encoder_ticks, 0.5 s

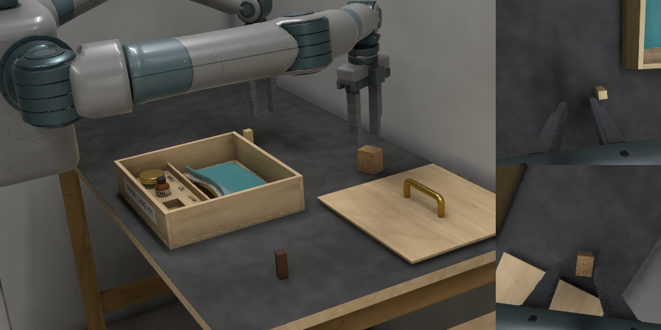R joints 91 10 -99 56 -85 83 -65, 759 -65 95, 0 0 -100, 94 35 0, 58. L joints 101 37 -114 92 99 -73 -33, 656 243 92, 0 0 -100, -99 -11 0, 42. Torso joints 723. Base. Camera -144 -1510 741, 36 85 -38, 90 -42 -9
3083,2159,926,2681,1085,2998,1308,58,3201,2472,753,3090,3171,1221,1675,42,723,0,0,2048

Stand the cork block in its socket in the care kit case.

3083,2159,926,2680,1086,2998,1308,58,3200,2472,753,3089,3172,1221,1675,42,723,1,0,2048
